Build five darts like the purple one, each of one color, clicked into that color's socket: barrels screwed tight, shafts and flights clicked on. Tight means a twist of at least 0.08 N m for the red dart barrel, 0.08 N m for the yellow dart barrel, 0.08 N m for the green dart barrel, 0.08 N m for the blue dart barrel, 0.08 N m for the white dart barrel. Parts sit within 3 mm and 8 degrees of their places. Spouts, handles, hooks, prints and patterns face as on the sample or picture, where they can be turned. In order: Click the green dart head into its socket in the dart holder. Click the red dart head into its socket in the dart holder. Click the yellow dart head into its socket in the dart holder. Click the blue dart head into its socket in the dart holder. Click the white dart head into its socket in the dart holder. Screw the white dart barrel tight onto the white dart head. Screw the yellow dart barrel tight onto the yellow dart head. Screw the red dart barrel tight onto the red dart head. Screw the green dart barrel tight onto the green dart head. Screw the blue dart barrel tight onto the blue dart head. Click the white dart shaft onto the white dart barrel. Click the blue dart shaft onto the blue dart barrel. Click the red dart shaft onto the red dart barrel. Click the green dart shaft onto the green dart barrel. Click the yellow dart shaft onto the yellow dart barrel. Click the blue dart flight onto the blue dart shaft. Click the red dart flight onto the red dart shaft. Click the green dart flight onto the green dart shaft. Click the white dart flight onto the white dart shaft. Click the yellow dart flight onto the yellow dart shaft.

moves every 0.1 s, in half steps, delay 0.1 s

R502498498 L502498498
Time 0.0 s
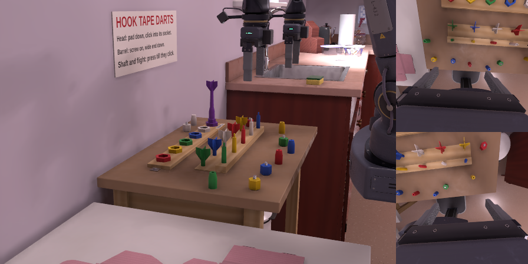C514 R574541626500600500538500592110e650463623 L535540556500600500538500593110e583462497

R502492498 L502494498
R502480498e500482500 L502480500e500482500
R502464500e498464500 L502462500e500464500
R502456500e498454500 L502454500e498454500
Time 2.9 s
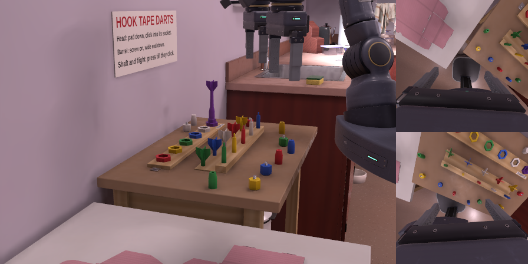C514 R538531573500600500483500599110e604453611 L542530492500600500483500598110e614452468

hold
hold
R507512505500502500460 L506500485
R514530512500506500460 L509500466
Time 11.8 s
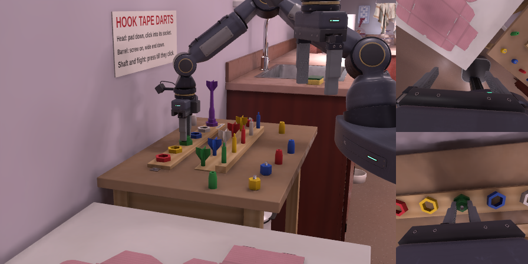C514 R488595602500600500536500593025e551489610 L549530453500600500483500598110e625452459

hold
hold
hold
hold
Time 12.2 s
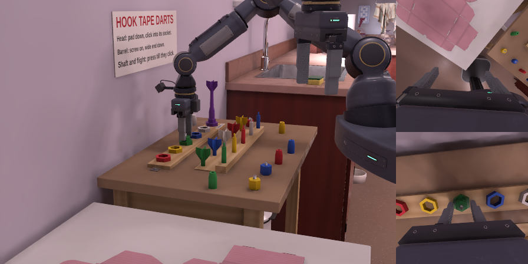C514 R488594603500600500536500593040e551489610 L549530453500600500483500599110e625452459

R502496498
R502480498
R504458501
R514438512
R527430528500504500500
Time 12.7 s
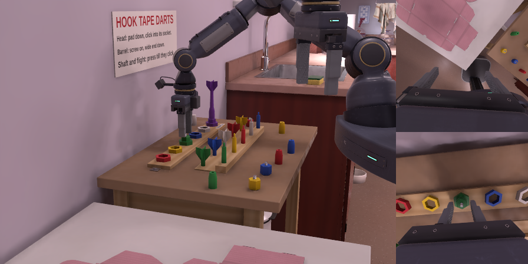C514 R489588603500600500536500593040e555484610 L549530453500600500483500598110e625452459

R547448555500508500500
R569476578500512500500e554464544
R582492592500514500500
R584498594500514500500
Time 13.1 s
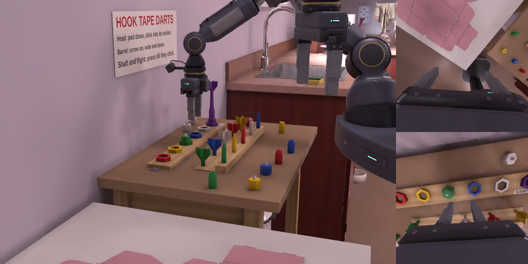C514 R500580616500600500542500591040e567475618 L549530453500600500483500598110e625453459

R584500594500512500500 L502498500
R587500597500512500500
R584498596500514498500
R587498597500514498500
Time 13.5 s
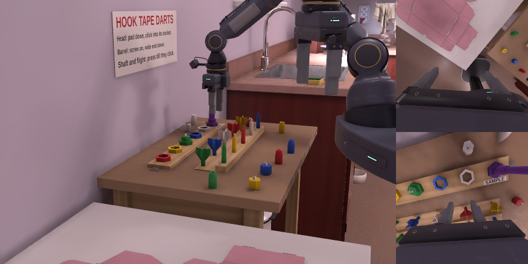C514 R518580636500600500551500586040e578470625 L549530453500600500483500598110e625453459

R584500594500512500500
R584506594502512500500
R580528590502514500500
R574550583500514500500
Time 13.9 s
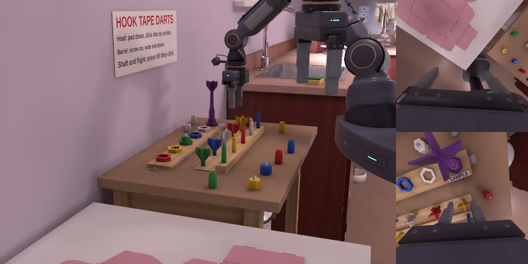C514 R536581657500600500559500581040e586469631 L549530453500600500483500598110e625453459

R557552562500510500500
R537540541500506500500
R517520517
R507506505
